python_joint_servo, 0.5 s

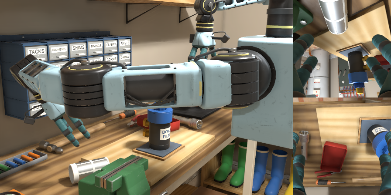R joints -8 136 30 125 -43 77 135, 350 -214 294, 0 0 -100, 0 100 0, 112, tips 19 -66 131, 19 66 131, -19 66 131, -19 -66 131. L joints 85 46 -86 67 -61 92 -12, 523 227 150, -24 -49 -84, 85 -52 6, 77, tips 19 48 132, 19 -46 132, -19 -46 132, -19 46 132. Torso joints 730. Base. Camera -144 830 474, 56 -79 -24, -82 -58 1
right.servo_j([-0.135, 2.372, 0.531, 2.177, -0.744, 1.352, 2.364])
right.gripper.move(0.112)
right.move_thumb(0.019, -0.066, 0.131)
right.move_index(0.019, 0.066, 0.131)
right.move_middle(-0.019, 0.066, 0.131)
right.move_ring(-0.019, -0.066, 0.131)
left.servo_j([1.481, 0.808, -1.493, 1.166, -1.058, 1.611, -0.204])
left.gripper.move(0.077)
left.move_thumb(0.019, 0.048, 0.132)
left.move_index(0.019, -0.046, 0.132)
left.move_middle(-0.019, -0.046, 0.132)
left.move_ring(-0.019, 0.046, 0.132)
torso.move(0.730)
base.move(0.000, 0.000, 0.000)

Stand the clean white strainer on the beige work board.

right.servo_j([-0.135, 2.373, 0.532, 2.178, -0.744, 1.353, 2.364])
left.servo_j([1.364, 0.811, -1.503, 1.094, -1.022, 1.557, -0.219])
left.gripper.move(0.083)
left.move_thumb(0.019, 0.050, 0.131)
left.move_index(0.019, -0.050, 0.132)
left.move_middle(-0.019, -0.050, 0.132)
left.move_ring(-0.019, 0.050, 0.132)
